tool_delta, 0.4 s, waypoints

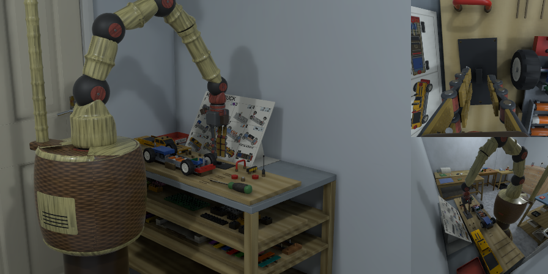R 43 627 2212, 0 100 -1, -67 -1 -74, 26. Camera 697, 0 25 97, 100 1 0

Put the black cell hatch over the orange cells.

R500499530500500500500
